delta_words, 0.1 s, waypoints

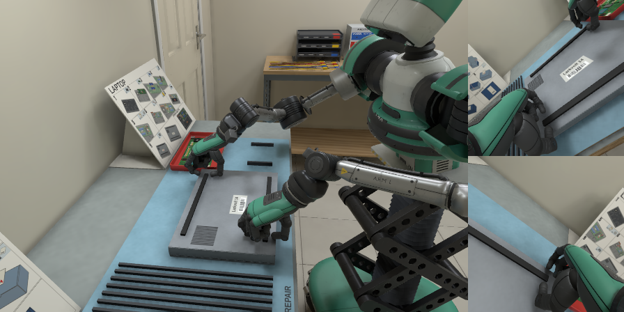R -92 494 814, -4 100 -2, -99 -4 15, 16, tips 17 25 107, 17 67 108, 6 44 69, -10 41 60, -22 40 54. L 55 494 548, -2 100 -2, 99 1 -15, 16, tips 17 -25 107, 17 -67 108, 7 -44 68, -10 -41 59, -22 -40 54. Base. Camera 1330, -1 47 88, 100 2 0

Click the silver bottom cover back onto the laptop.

R up 18 tipaway 1 tipright 1 close 1t500501500i500502499m500500504r500500505l501498504 L up 16 tipright 1 open 1t500500500i500499500m500501505r500501504l500501504 B501500500
